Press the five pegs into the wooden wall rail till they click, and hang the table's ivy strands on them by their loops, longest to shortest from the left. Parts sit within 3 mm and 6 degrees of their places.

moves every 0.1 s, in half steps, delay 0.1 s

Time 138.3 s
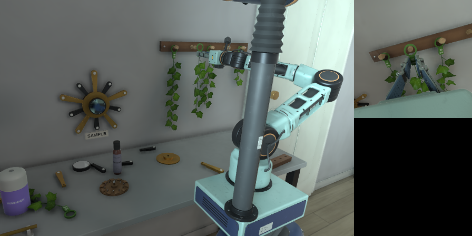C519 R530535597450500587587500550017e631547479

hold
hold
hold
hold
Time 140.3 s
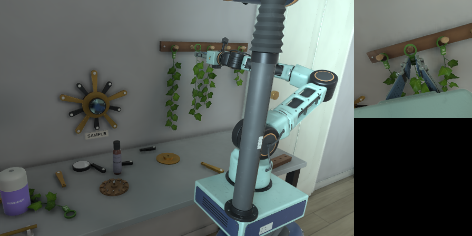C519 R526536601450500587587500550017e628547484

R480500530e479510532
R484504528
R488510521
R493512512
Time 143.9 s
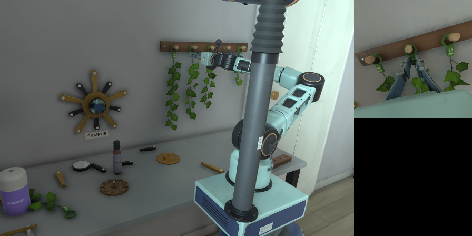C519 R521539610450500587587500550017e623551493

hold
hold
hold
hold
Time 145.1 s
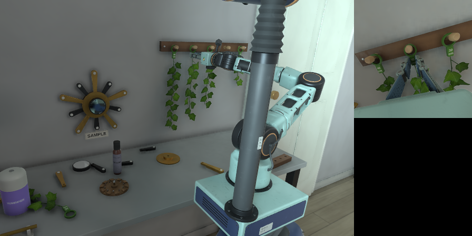C519 R521539610450500587587500550017e623551493

R500500500500500500525
hold
hold
hold
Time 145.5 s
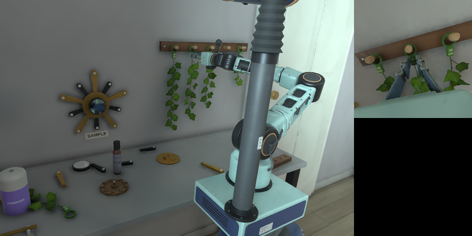C519 R521539610450500587587500550025e623551493

hold
hold
hold
R508500486
R522502462
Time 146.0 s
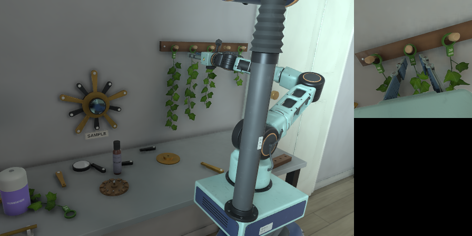C519 R521539610450500587587500550042e623551493

R523506432
R511516412496500502500
R489528406489500507500
R469536409480500511500
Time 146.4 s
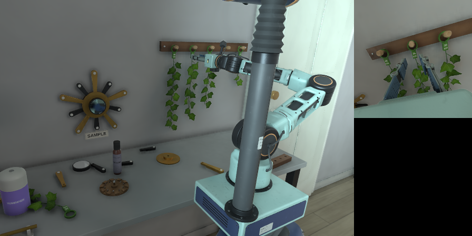C519 R525540596450501587587501550042e630552484

R457540418473502515500e501492494
R455538426469502519500e493490505
R454536435468502521500e487486511
R456536440467504518487e481482517
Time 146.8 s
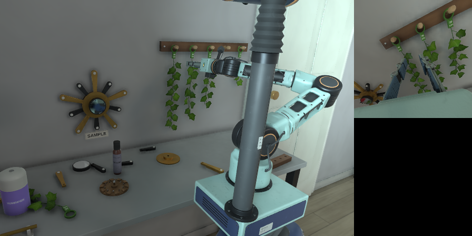C519 R519547580451509587587517547042e631551481

R453536441467506518500
R452534443469508519500
R452534443469508519500
R451534444469508519500
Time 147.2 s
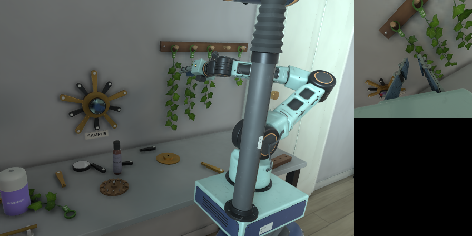C519 R508556565452525584584543535029e626548486

R451536444469510519500
R451534444469512519500e449480540
R451534444470512517500e445480540
R450534446470512517500e440478537
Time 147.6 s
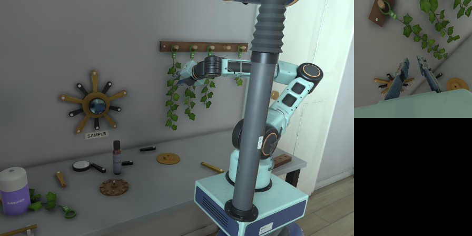C519 R497563552454538581578561516029e617543494

R450534446470514517500e436476535
R451534444468516516500e431476532
R453534445470516515500e430476529
R451534444470518515500e427478527
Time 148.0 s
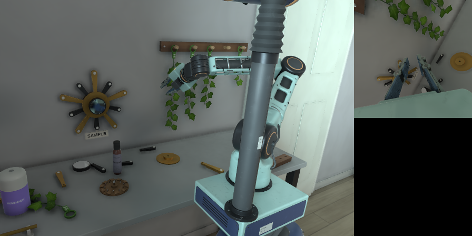C519 R486571540457550575570571492029e603538502

R451534444470518515500e423480525
R451534444471518514500e423484523
R453536445471520514500
R451534444471522514500
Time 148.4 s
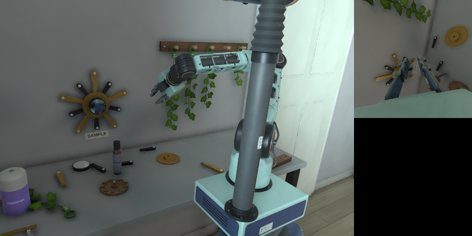C519 R476579527461562569558574467029e586533507

R452534443471522514500
R451534444472522512500e422498511
R451534444472522512500e421502510
R451534444471524511500e423502507
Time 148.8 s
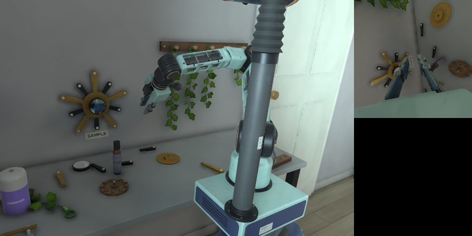C519 R465586515466572561543569443029e568530510

R453532445473524510500e425504503
R453534445474524508500e424508500
R452534443474526508500e426510497
R452534443474526508500e427514495
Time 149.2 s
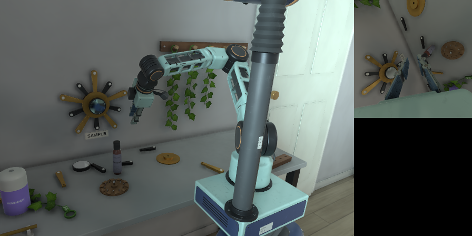C519 R454594502472581551526558423029e550531510

R453532445475526507500e428516493
R453532445475528507500e430518490
R452534443476528505500e431520488
R450534442476528505500e430524485
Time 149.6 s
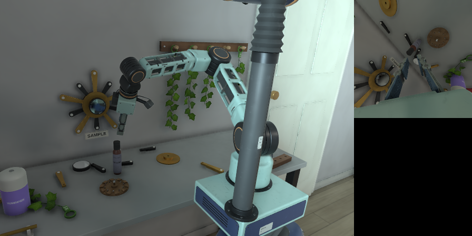C519 R445600492477588542508545411029e534534508

R451534444478530506500e434524483
R453534445479530504500e436528482
R451534444478530502500e436530479
R453536445478530502500e438532479
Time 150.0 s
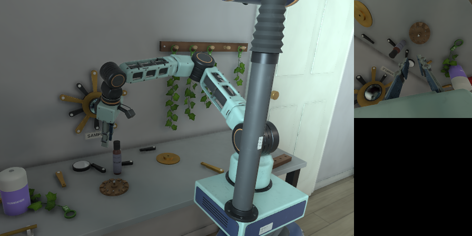C519 R433609477484594530482527406029e518540504

R453536445481530501500e442532476
R454538444479532500500e444534473
R453540445479532500500e445536471
R455542449480532498500e448538470
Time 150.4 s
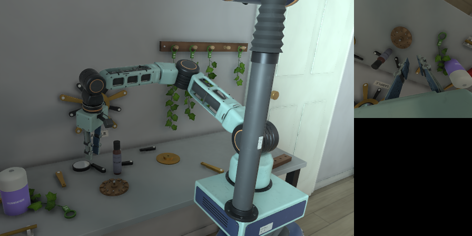C519 R423617465491598519460513410029e504547498

R455546449483532497500e449540469
R456552447483532497500e448546466
R455562449484528496500
R456574452487524495500
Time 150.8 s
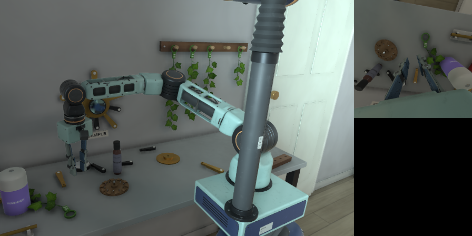C519 R413628453497600507438504421029e492556491

R468574463492516498500
R484566479497508501500e486542492
R494542494e496530502
R498516499499500502500e502506504
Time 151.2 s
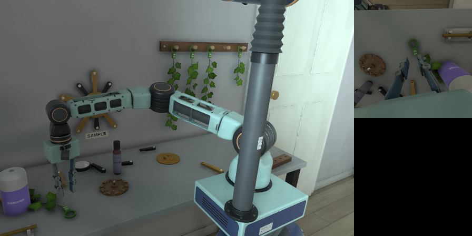C519 R406643445501600501428501430029e484567484

Re504500505
hold
hold
hold
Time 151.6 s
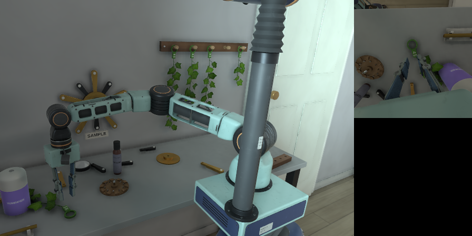C519 R406645445500600500428500430029e484568484

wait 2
R499516495
R500530488
R500540484
R501540487
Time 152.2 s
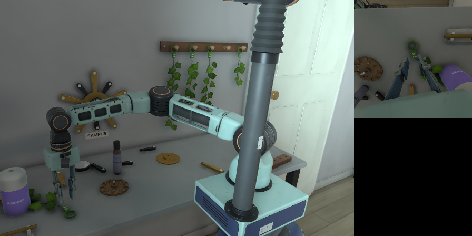C519 R406649444501600500428501430029e484569484

R499536493
R499526497
R500512500
hold
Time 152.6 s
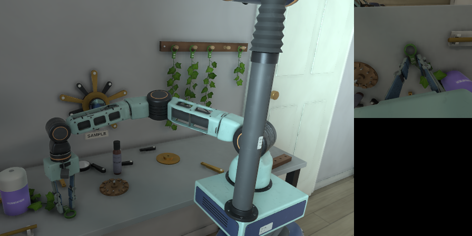C519 R406656442501600500428501430029e482572483

hold
R500500500500500500485
hold
hold
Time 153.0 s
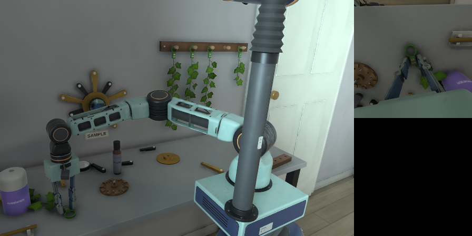C519 R406657442500600500428500430027e483573483

hold
hold
R500500500500500500496
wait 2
R500480500
R500456500e503484502
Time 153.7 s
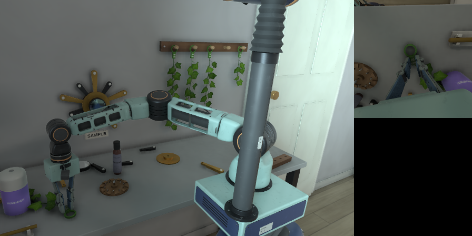C519 R406657442500600500428500430017e483573483

R500428500500502500500e506470501
R500410500502504501500e506456497
R502398501503510502500e508444493
R503392502505516503500e510440490
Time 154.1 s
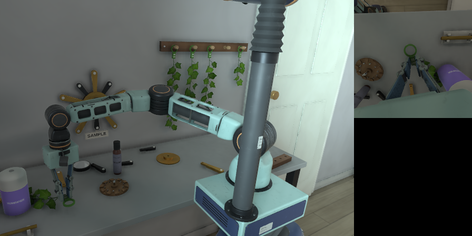C519 R406642442500600501427500431017e484566483

R505390503509522505500e512436486
R507392504512528507500e513438485
R506392506513532510500
R508394509512532511500
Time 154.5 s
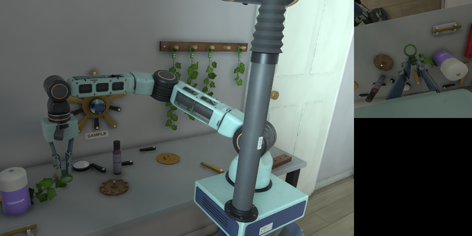C519 R406621443497600506419501442017e487552481

R512396511510534510500e523440483
R514396515511534513500e523444483
R515398518511534513500e529442482
R521398519510534515500e532442484
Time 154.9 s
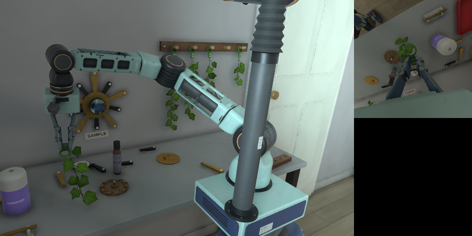C519 R408598445491598516407497464017e492538477

R526400524510534515500e538440485
R530402528509532517500e550430480
R534406533509532517500e558430483
R541412537508532518500e561442491
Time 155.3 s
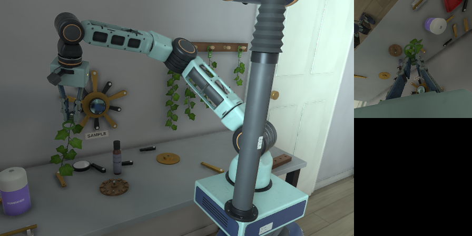C519 R414573451484595527401486491017e501524473

R548418546508532518500e566450501
R555426552508532518500e573452505
R562438556507530520500e584454511
R567452561506530522500e594458512
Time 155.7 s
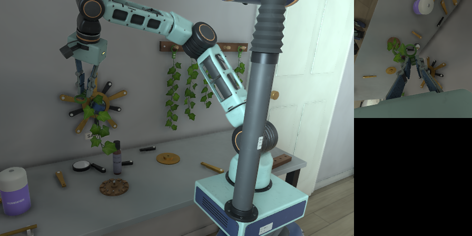C519 R424554461478590537405471514017e516512473

R572466568506530522500e601464512
R575480570504530521500e603472513
R577490571504530521500e601482516
R577496574503530523500e599494524
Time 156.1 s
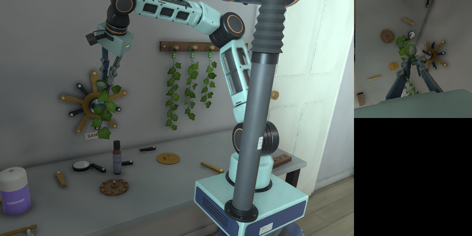C519 R440546475472584547417454533017e539504476

R578496577505528524500e598506530
R576498576502528524500e593516535
R579498575501528526500e592524536
R579496575503528527500e590530535
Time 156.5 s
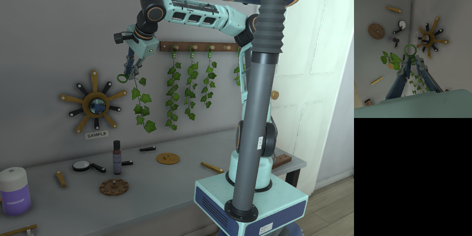C519 R457545491467577555436439547017e561505483

R577496574503526527500e589536530
R577498571501524526500e587542524
R577498574500526528500e589548521
R576496573500524528500e585550516
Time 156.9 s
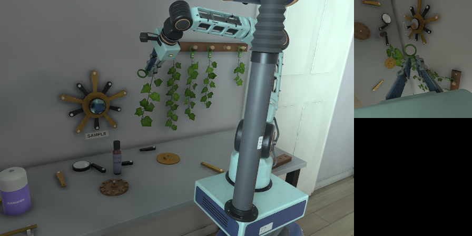C519 R474544507463568563461427556017e582513491

R563496559501518523500e580534493
R551498548501516519500e585490428
R547498543502514517500e583460375
R549498544501512519500e571460356
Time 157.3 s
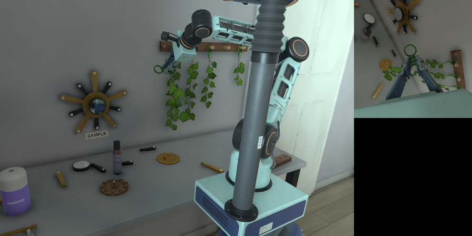C519 R487544520460562568482422560017e601519486

R554500551499512522500e554470356
R558500556500514525500e537476362
R567498561499516530500e522480365
R574498568498516531500e504482376
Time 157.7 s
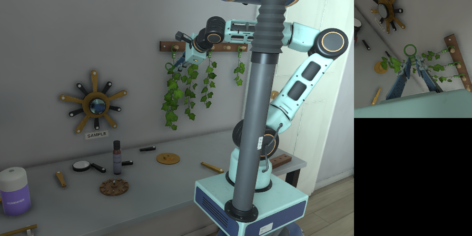C519 R500543532458554573504421561017e613512455

R578498572499516534500e491486398
R579496575498516536500e485488425
R578494572498516536500e486492453
R580496573499516534500e486492471
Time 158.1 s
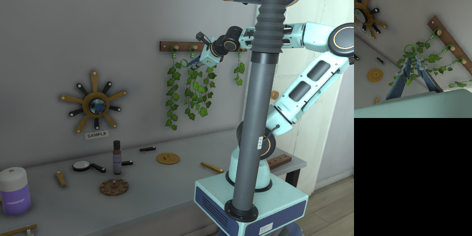C519 R517542547455544578531426560017e612509433

R578496572499514534500e488492489
R578494572498512536500e499498506
R578492572500512537500
R579492571500512537500
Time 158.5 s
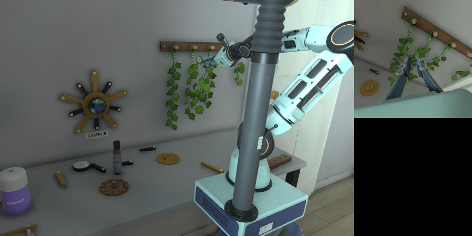C519 R534541564452533581555439557017e612509432

R578494570498510536500
R578494572497510537500
R577494574497508537500e558566552
R574494572498506536500
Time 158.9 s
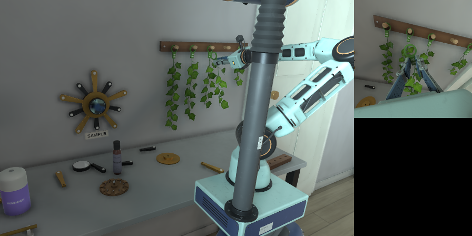C519 R549540578451522585572456553017e624519442

R575492575497506537500
R573492578497504537500
R568492583497504533500
R565490588498504529500
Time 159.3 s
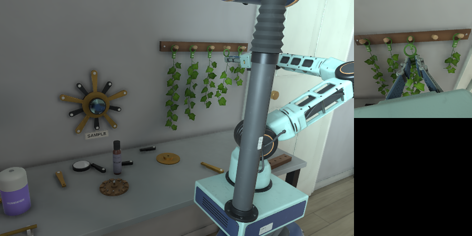C519 R568539596450508586584483551017e636538455

R553486592499502522500
R539484593500502516500e487560587
R514484580e476532574
R493484556501502503500e473504556
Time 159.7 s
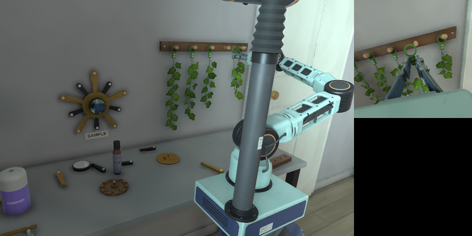C519 R580537617450501586586499550017e637555473

R489486528502502501500e482492527
hold
R501496498
hold
